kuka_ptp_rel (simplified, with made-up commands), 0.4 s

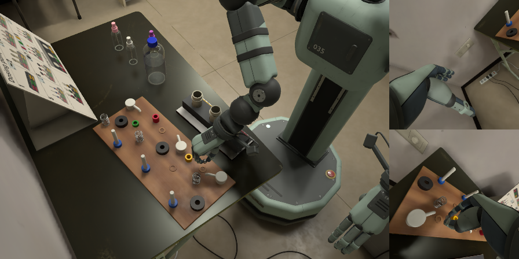R joints 119 -3 47 97 64 7 33, 531 -68 61, 0 0 -100, 88 -47 0, 3, tips 13 27 104, 13 48 105, 6 37 59, -8 34 53. L joints 151 55 43 120 60 1 -31, 486 282 215, 0 0 -100, -100 0 0, 81, tips 13 10 103, 18 -89 104, 3 -89 105, -11 -90 102. Torso joints 631. Base. Camera 845 209 827, -39 -40 -83, -73 69 1

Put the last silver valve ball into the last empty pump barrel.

R: PTP_REL {A1 8.70, A2 11.78, A3 0.05, A4 18.56, A5 -12.23, A6 8.21, A7 -19.66}
R: GRIP(0.1)
L: PTP_REL {A1 -0.04, A2 0.04, A3 -0.03, A4 -0.08, A5 -0.04, A6 -0.01, A7 -0.10}
